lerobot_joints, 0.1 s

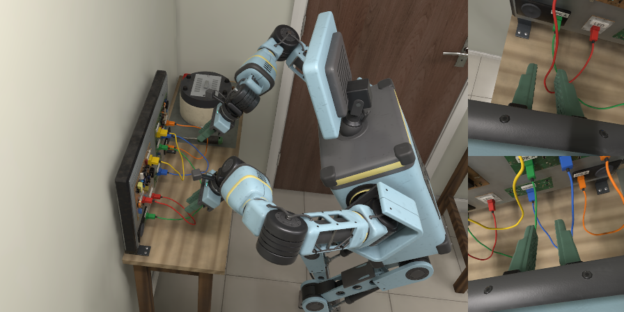R joints 152 30 -107 111 74 -72 85, 582 -104 243, 62 1 -78, -1 -100 -2, 24. L joints 151 36 -117 117 -115 65 -91, 582 151 180, 63 -1 -78, 0 -100 1, 24. Torso joints 316. Base. Camera 446 1060 1248, 2 -73 -68, -99 -8 7
{"right_j1.pos": 152.2, "right_j2.pos": 29.9, "right_j3.pos": -107.3, "right_j4.pos": 110.9, "right_j5.pos": 74.1, "right_j6.pos": -72.3, "right_j7.pos": 85.5, "right_grip.pos": 22, "left_j1.pos": 150.7, "left_j2.pos": 35.9, "left_j3.pos": -116.9, "left_j4.pos": 116.7, "left_j5.pos": -114.9, "left_j6.pos": 64.8, "left_j7.pos": -91.3, "left_grip.pos": 22, "t1.pos": 315.7, "forward.pos": 0.0, "left.pos": 0.0, "turn_left.pos": 0.0}

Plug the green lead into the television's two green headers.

{"right_j1.pos": 152.6, "right_j2.pos": 32.8, "right_j3.pos": -104.1, "right_j4.pos": 117.3, "right_j5.pos": 74.9, "right_j6.pos": -76.5, "right_j7.pos": 88.0, "right_grip.pos": 22, "left_j1.pos": 151.1, "left_j2.pos": 40.5, "left_j3.pos": -113.0, "left_j4.pos": 124.2, "left_j5.pos": -114.4, "left_j6.pos": 70.3, "left_j7.pos": -90.1, "left_grip.pos": 22, "t1.pos": 314.8, "forward.pos": 0.0, "left.pos": 0.0, "turn_left.pos": 0.0}
